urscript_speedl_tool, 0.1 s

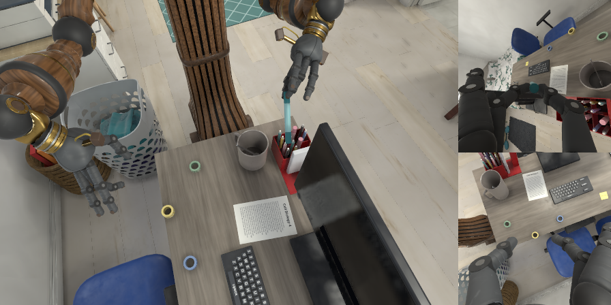R -291 537 250, 47 88 -3, -2 -3 -100, 58, tips 0 -39 145, 23 103 129, 0 37 147, -23 103 129. L 116 528 449, -44 49 -76, -17 78 60, 8, tips 0 13 144, 23 -87 141, 0 -13 146, -23 -78 145. Camera 928, -6 88 47, 100 7 0

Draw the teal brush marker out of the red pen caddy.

speedl(in_tool([0.000, 0.000, 0.000, 0.00, 0.00, 0.00]), a=5) # right
rq_move(138) # right
set_thumb([0.000, 0.000, 0.000]) # right
set_index([0.000, 0.000, 0.000]) # right
set_middle([0.000, 0.000, 0.000]) # right
set_ring([0.000, 0.000, 0.000]) # right
speedl(in_tool([0.029, -0.033, 0.000, 0.18, 0.19, 0.66]), a=5) # left
rq_move(255) # left
set_thumb([0.000, 0.000, 0.000]) # left
set_index([0.000, 0.000, 0.000]) # left
set_middle([0.000, 0.000, 0.000]) # left
set_ring([0.000, 0.000, 0.000]) # left
